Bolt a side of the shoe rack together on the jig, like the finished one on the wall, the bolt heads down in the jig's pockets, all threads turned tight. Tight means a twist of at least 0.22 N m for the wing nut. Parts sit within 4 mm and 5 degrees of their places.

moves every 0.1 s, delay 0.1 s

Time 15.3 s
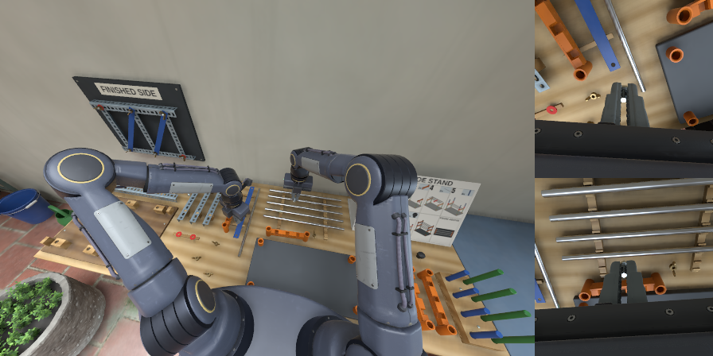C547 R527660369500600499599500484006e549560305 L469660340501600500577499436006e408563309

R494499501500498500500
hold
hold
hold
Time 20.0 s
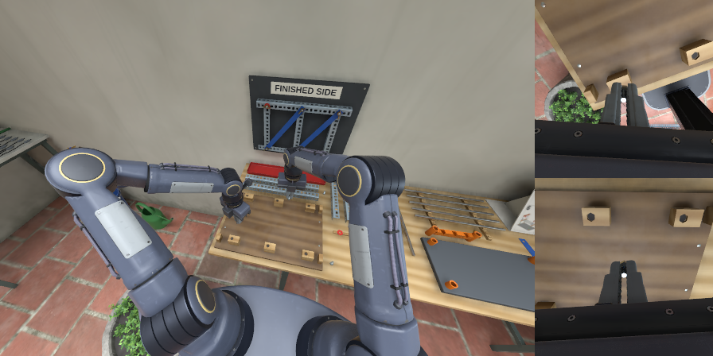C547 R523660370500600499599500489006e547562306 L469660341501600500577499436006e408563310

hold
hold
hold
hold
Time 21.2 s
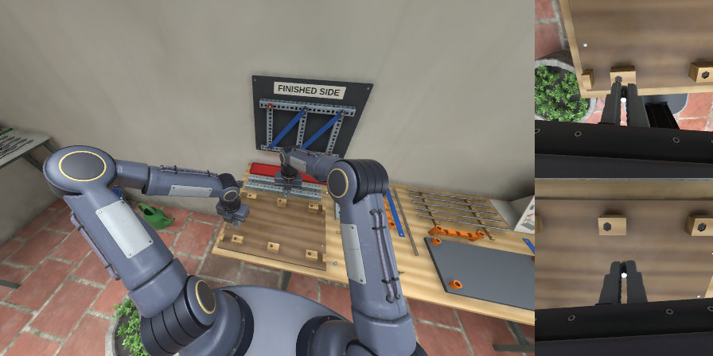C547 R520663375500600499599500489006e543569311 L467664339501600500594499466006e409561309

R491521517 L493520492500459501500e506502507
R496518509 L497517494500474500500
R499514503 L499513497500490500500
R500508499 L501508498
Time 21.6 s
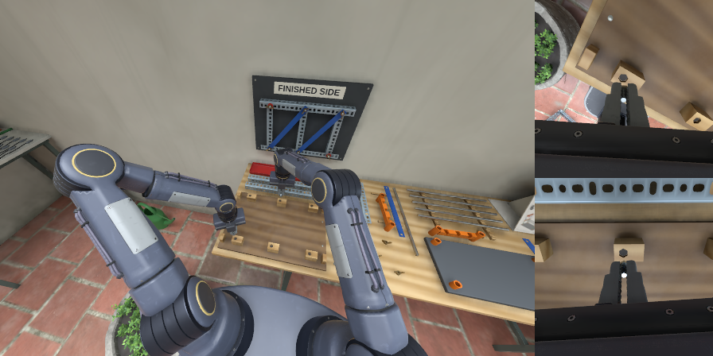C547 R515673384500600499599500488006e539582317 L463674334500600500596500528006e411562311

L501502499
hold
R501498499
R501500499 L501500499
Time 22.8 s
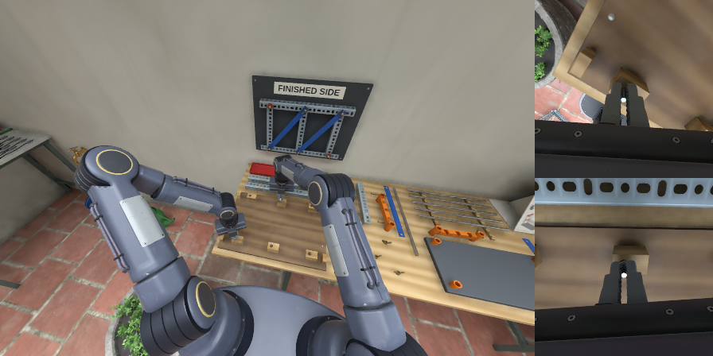C547 R515682384500600499599500490006e538587319 L463683335500600500595499530006e412567317

L501502499
hold
hold
R501499499500500500515 L500499499500500500515
hold
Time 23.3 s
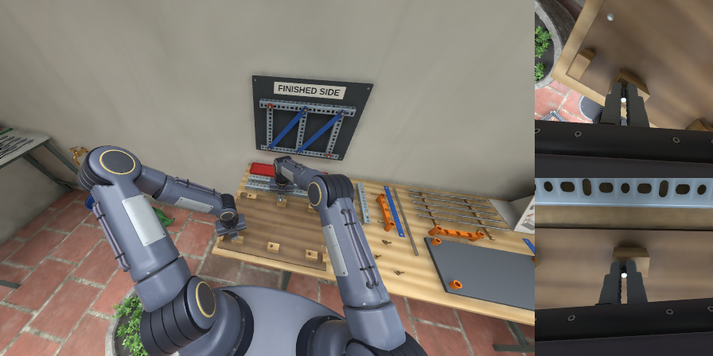C547 R515683384500600499599500490006e538588319 L463684335500600500595499530006e412568318

hold
hold
hold
hold
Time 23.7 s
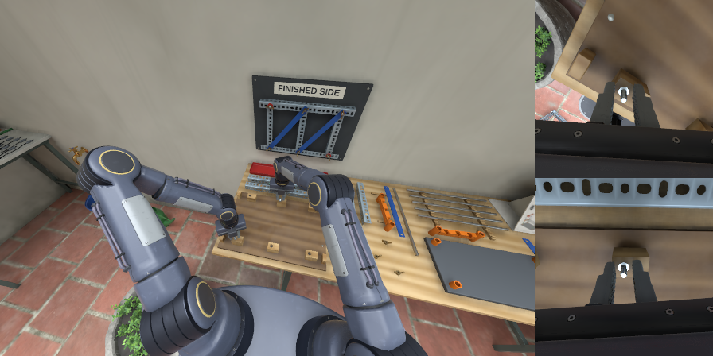C547 R515683385500600499599500490021e538588319 L463684335501600500595499530021e412568318

R500497498 L501497499
R500484498 L501485499
R501469498500499500500 L501471499e496483482
R502455493500494500500 L501457503500504500500e494477473
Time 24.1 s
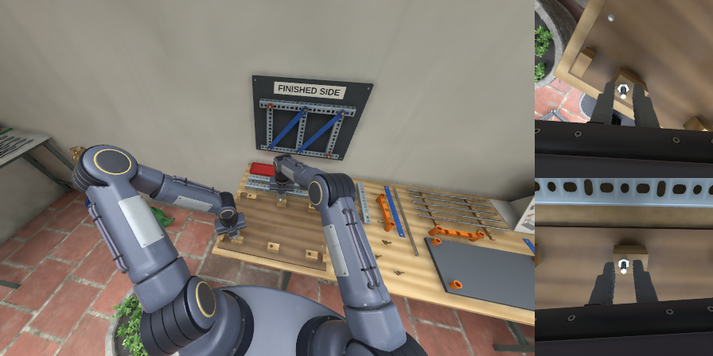C547 R515679384500600499599500490021e538587318 L463680334501600500595499530021e412566316

R504450483500489500500 L500450511500510500500e495478472
R508457467500485500500 L501456528500514500500e497490485
R513473451500483500500 L501469544500515500500e498506505
R516487443500482500500 L501483555499516500500e499520522
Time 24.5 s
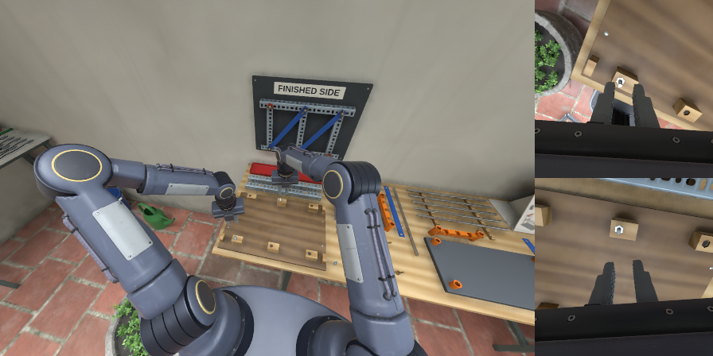C547 R518661375500600499600500507021e543570312 L463661344501600501599499516021e410557306

R516496440500483500500 L501494558500516501500e503527531
R516500437499482500500 L502500561501517501500e507532534
R516499438499482500500 L501500560501516500500
R516499438500482500500 L501500559501516500500
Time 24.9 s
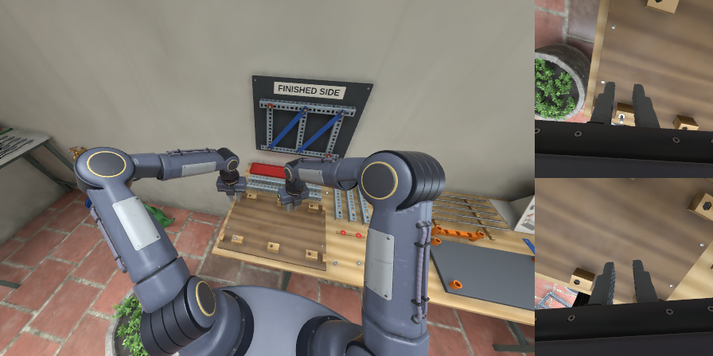C547 R524659349500600500594500533021e552552297 L463659368500600500600500492021e411568317

R515499443500482500500 L501500554501516501500
R512500454499482500500 L501500544501517501500
R509500465499483500500 L500500533501516501500e513522518
R505500481500490500500 L500500517501509500500
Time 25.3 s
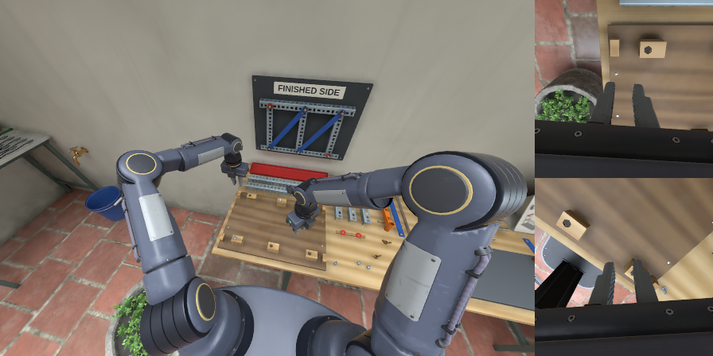C547 R529659328500600500582500557021e559543285 L463659390500600499595499468021e417579328

L500499505501503500500
L500499500
hold
hold
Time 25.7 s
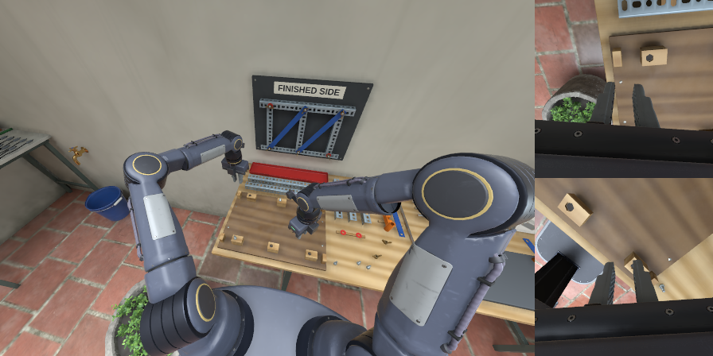C547 R530659325500600500579500562021e561542282 L463659393500600500593500463021e419582330

hold
hold
R500499499
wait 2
R500500499 B501496497
B504485486
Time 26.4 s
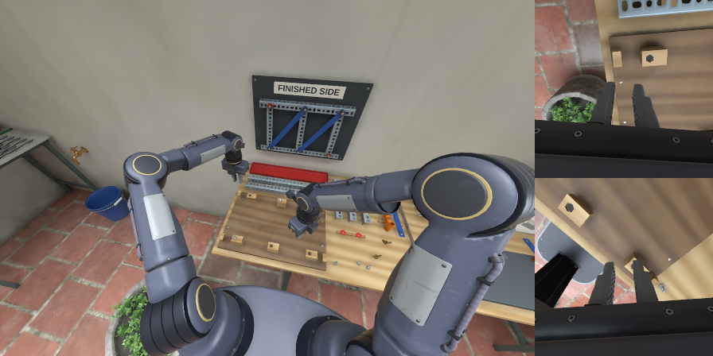C547 R530659325500600500579500561021e561542282 L463659393500600500593500463021e419582330

B507470472
B509457459
B511448452
B512445449
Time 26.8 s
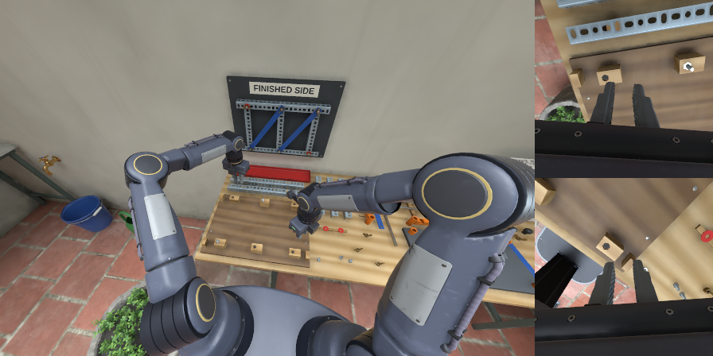C547 R531659325500600500579500561021e558542283 L464659393500600500593500463021e415582329

B511447451
B509456458
B508466468
B505482482
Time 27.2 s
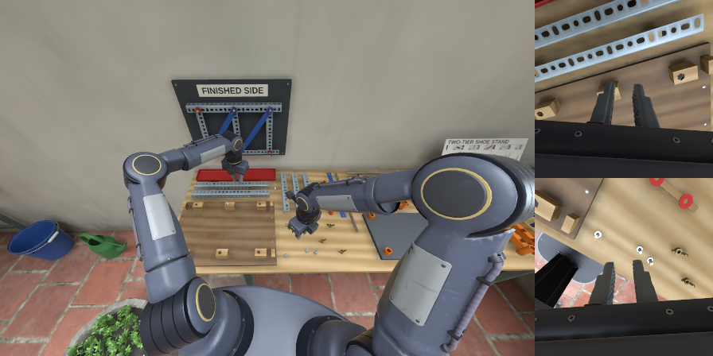C547 R529659325500600500579500561021e560542282 L463659393500600500593500463021e418582330

B504491490
B510486484
B518474473
B522466466
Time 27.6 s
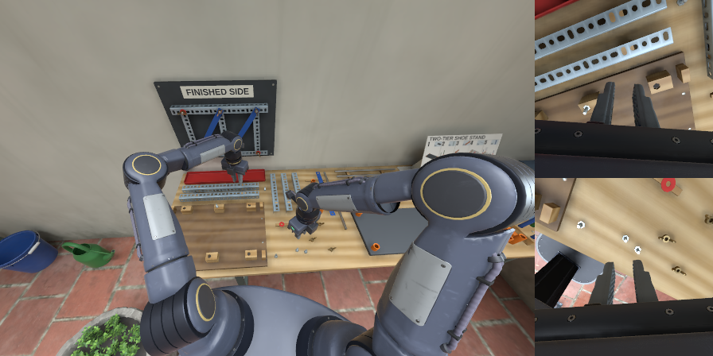C547 R531658325501600500579499562021e561542283 L464659393501600500593499464021e419582330

B520469469
B513480480
hold
hold
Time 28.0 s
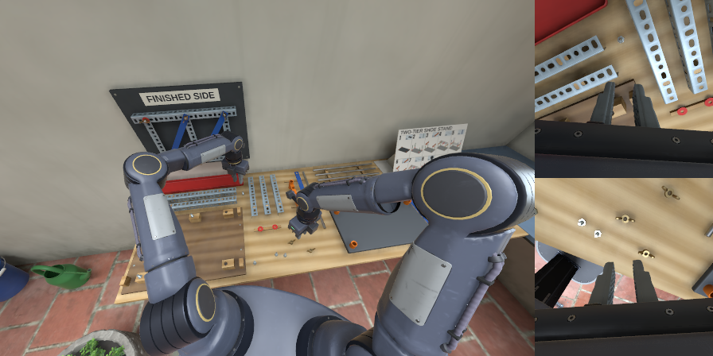C547 R529659324500600500579501561021e559542282 L462659392499600500593501463021e416582329

hold
hold
hold
hold
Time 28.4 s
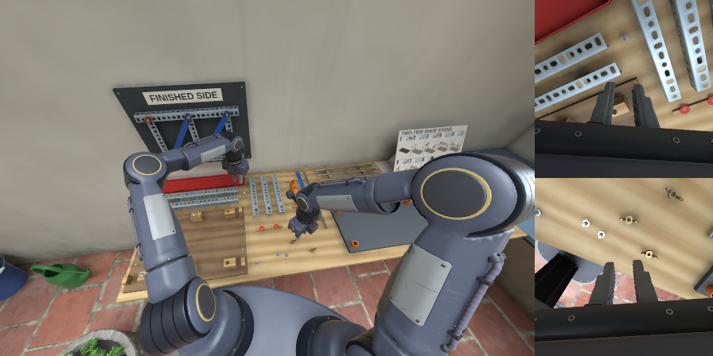C547 R530659325500600500579500561021e561542283 L463659393500600500593500463021e419582330

hold
hold
R491509494500481500500 L503509508500506500500
R481520489500462500500 L506520518500513500500
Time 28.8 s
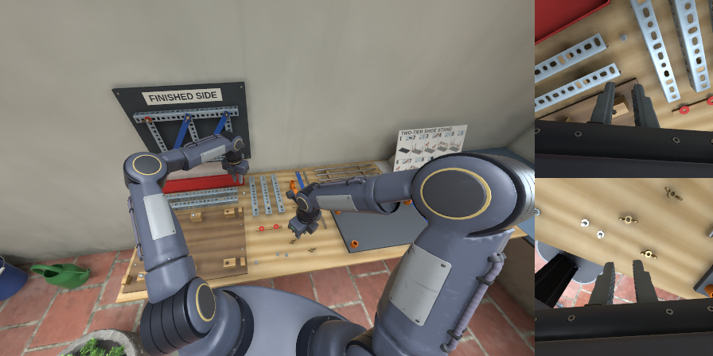C547 R529659325500600500577500563021e561542283 L463659393500600500593500463021e419582331

R474531487500454500500 L508531524500516500500
R473535487500457500500 L508535523500515500500
R481535489500467500500 L505534515500511500500
R492529494500479501500 L503528506501507500500
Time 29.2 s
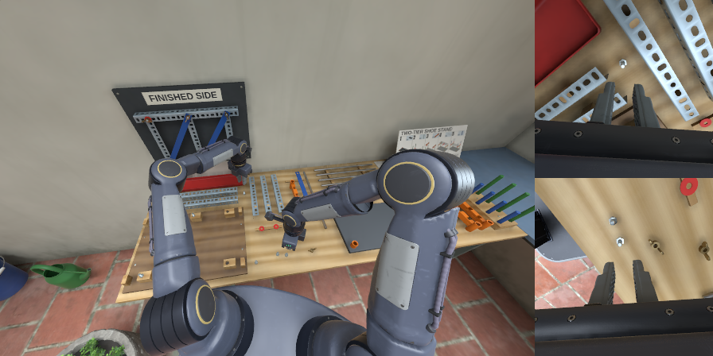C547 R520671320501600500531500595021e556548292 L466671402500600499584499445021e426593337

R499517497500490501500 L501516500
hold
R500499499501500500500
R500499499
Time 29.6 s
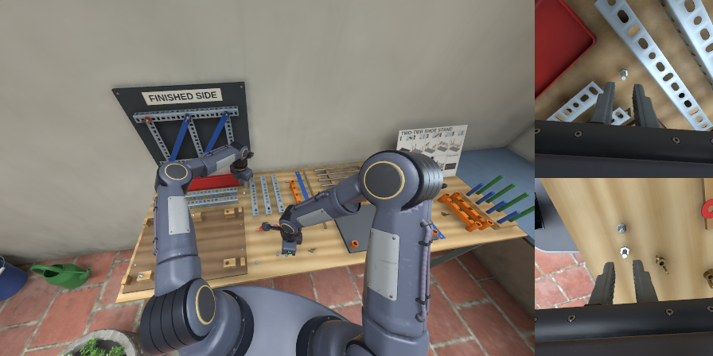C547 R518679319500600500511500599021e552553298 L467679404500600500580500440021e427598339

L500499499
R501501499 L500501499
R501510499 L501510499e502510503
R501520500 L501520499e503517505
